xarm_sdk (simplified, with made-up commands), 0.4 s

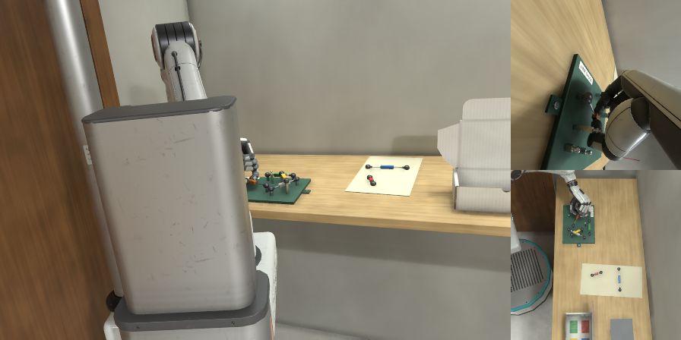R 578 -23 27, -45 -52 -72, 73 -68 4, 0, tips 21 52 154, 26 79 157, 9 64 89, -14 61 80, -31 59 72. Camera -706 -170 496, 94 10 -31, 7 -99 -11
arm.set_servo_cartesian([578.0, -22.6, 27.1, 177.2, 43.8, 45.1])
arm.set_gripper_position(0)
arm.move_thumb(21.3, 51.9, 153.7)
arm.move_index(26.5, 79.3, 156.8)
arm.move_middle(8.9, 63.8, 89.1)
arm.move_ring(-14.1, 60.7, 79.6)
arm.move_little(-31.5, 59.1, 72.0)

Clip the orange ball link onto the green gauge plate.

arm.set_servo_cartesian([577.9, -23.7, 29.6, 177.4, 44.1, 45.9])
arm.move_thumb(28.6, 78.6, 138.8)
arm.move_index(31.2, 55.3, 140.2)
arm.move_middle(8.8, 63.5, 89.4)
arm.move_ring(-14.2, 60.9, 79.3)
arm.move_little(-31.0, 59.1, 72.0)
